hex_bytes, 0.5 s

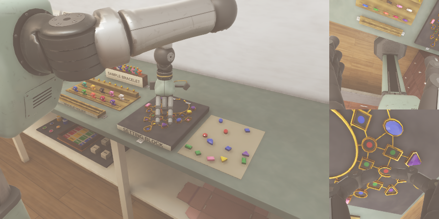R -5 535 843, 0 100 -10, -5 -10 -99, 16, tips 0 -18 129, 23 100 132, 0 15 131, -23 103 129. L -375 94 1039, 0 100 0, 94 0 -33, 126, tips 0 76 145, 23 -74 147, 0 -74 147, -23 -74 147. Base. Camera 589, -1 53 85, 100 1 0

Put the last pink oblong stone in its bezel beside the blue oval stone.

B40C348B282D7FB7CDDFD80080080080080080080080080080080080080380A801800800800000800800800800800800800800800800800800800800800
